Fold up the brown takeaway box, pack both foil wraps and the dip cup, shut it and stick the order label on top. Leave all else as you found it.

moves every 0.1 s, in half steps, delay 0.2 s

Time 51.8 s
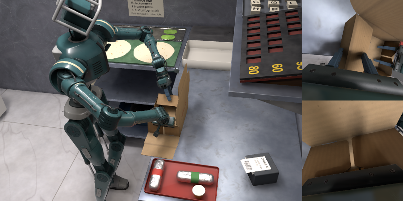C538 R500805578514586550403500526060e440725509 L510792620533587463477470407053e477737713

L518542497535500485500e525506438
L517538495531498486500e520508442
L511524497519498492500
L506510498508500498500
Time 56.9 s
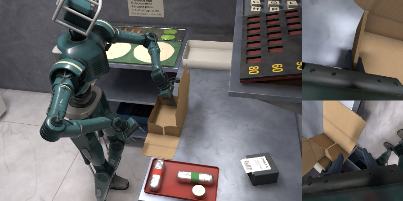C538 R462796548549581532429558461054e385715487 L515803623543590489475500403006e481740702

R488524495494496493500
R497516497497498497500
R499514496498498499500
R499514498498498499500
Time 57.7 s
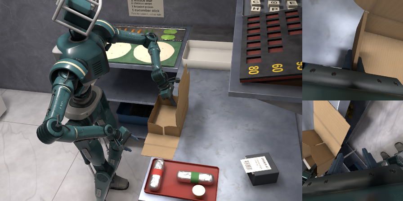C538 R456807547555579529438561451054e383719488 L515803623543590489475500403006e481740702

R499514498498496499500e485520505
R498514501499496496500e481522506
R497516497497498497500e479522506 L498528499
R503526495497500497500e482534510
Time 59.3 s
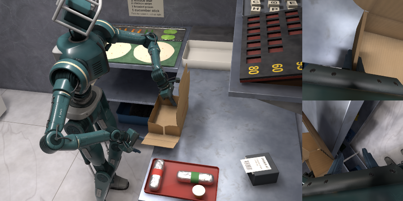C538 R468807549559575529444564448054e379737492 L515803623543590489475500403006e481740702

R514456506495482497500
R512464507495482497500
R513466509493480498500
R516466512493480498500 L498528499
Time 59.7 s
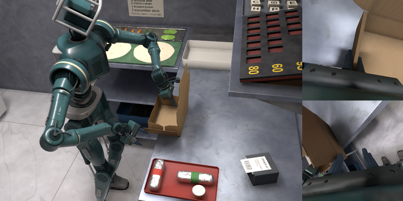C538 R470796551556576534453563438054e381732490 L515803623543590489475500403006e481740702

R521466515495480497500
R523468514497480497500
R525468513497482497500
R537468526494478495500
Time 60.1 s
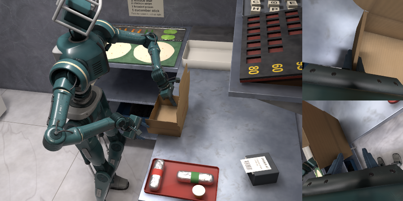C538 R474787554551576540466561428054e385731490 L515803623543590489475500403006e481740702

R554470542492472494500
R559486551493480496500
R557510556496492499500
R554532547494500500500
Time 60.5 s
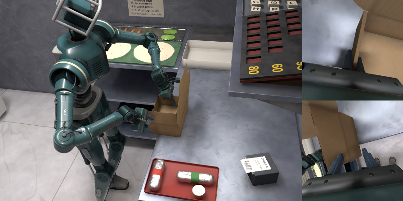C538 R484782564547577544480558421054e397739493 L515803623543590489475500403006e481740702

R552546533487504498500
R540544515477506499500
R526530503470504503500e551512524
R518520497466504504500e552500522
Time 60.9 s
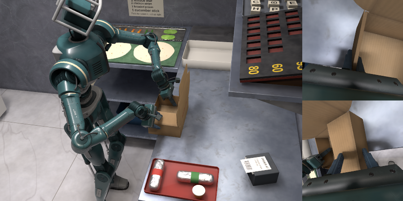C538 R493790570548580535479550416054e410749501 L515803623543590489475500403006e481740702

R516520497462504505500
R518528497462502507500
R517536495464500507500
R517540495464500507500
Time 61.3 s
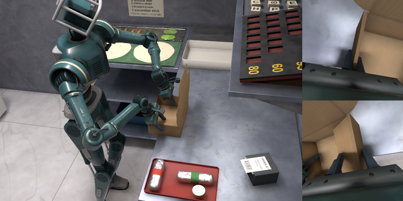C538 R496794569546588511476524406054e421750507 L515803623543590489475500403006e481740702

R515540495464502505500
R511526497476502503500
hold
R502504499498500501500
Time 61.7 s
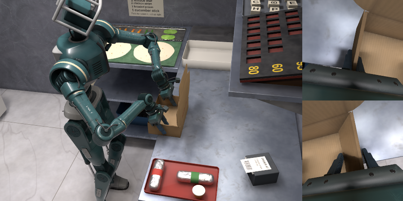C538 R499801569543590489475500403054e430752515 L515803623543590489475500403006e481740702

hold
hold
R505504490501498502460
R507506481501498502460
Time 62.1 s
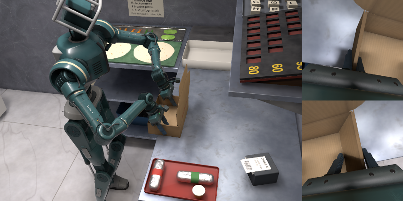C538 R499801569543590488475500403054e430752515 L515803623543590489475500403006e481740702

R506506477500498500460
R501506483500500500464
R498506488
R500506492
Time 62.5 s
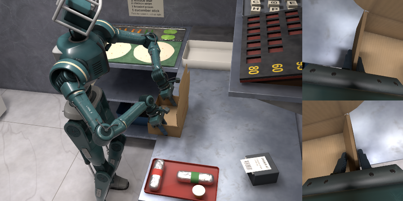C538 R499802565543590490476500403022e428751513 L515803623543590489475500403006e481740702

R502508491
hold
R503512503
R503514503
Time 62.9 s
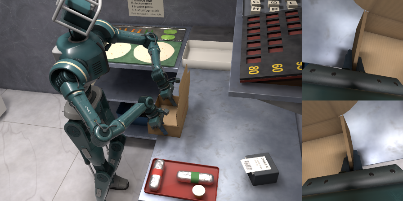C538 R499802563543590489475500403006e427751512 L515803623543590489475500403006e481740702

R503518503
R503522503
R503526503501498502497
R503530503501496502505
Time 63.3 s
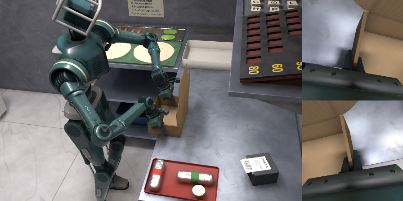C538 R499802563543589488475499403006e427751512 L515803623543590489475500403006e481740702

R503534503
R503538503
R501534504
hold
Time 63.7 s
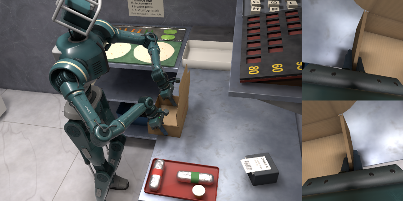C538 R499804563544589488475499403006e427752512 L515803623543590489475500403006e481740702

hold
hold
hold
R501528504502498501518
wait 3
